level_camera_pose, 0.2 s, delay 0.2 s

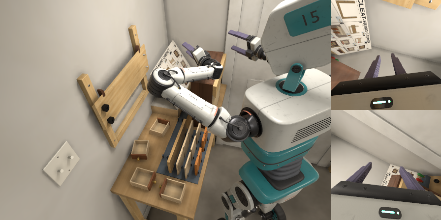R 312 601 1111, -60 0 80, 27 94 21, 104. L 51 568 1017, -41 2 91, -36 -92 -14, 40. Base. Camera 1040, -8 70 71, 99 11 0
R578650528440500580527594521104 L513642504459502591464408486040 B500500500

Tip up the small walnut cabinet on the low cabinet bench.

R575670515414500550514596524104 L516642505468504595429433479040
